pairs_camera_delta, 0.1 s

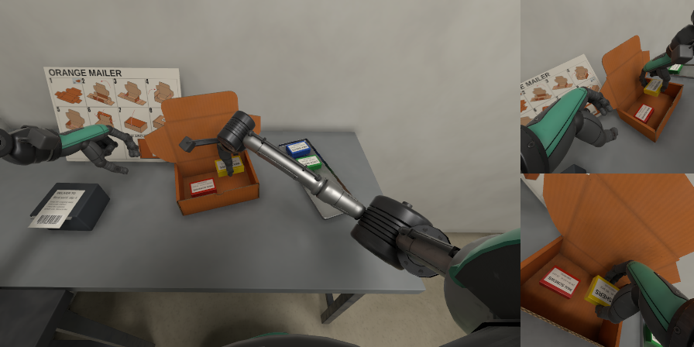R -95 -26 664, -1 67 74, -30 -71 64, 44, tips 15 16 124, 24 75 125, 6 75 125, -10 43 56, -22 42 51. L -312 -30 534, 37 53 76, -20 85 -49, 32, tips 15 -23 125, 24 -70 125, 6 -71 125, -10 -40 66, -22 -39 59. Base. Head -16 46. Camera 1415, 1 -68 -74

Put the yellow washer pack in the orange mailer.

R: position x=-1 y=+22 z=+23 rotation rx=+0.1 ry=-0.1 rz=+0.1 grip=-15 thumb thumb_x=+1 thumb_y=+20 thumb_z=-4 index index_x=-1 index_y=-10 index_z=-2 middle middle_x=-1 middle_y=-11 middle_z=-3 ring ring_x=+0 ring_y=-1 ring_z=+0 little little_x=+1 little_y=+0 little_z=+1 | L: position x=+0 y=+0 z=+0 grip=-1 thumb thumb_x=+0 thumb_y=+0 thumb_z=+0 index index_x=+0 index_y=+0 index_z=+0 middle middle_x=-1 middle_y=+0 middle_z=+0 ring ring_x=+0 ring_y=+0 ring_z=+0 little little_x=+0 little_y=+0 little_z=+0 | base forward=+0 left=+0 turn_left=+0.0
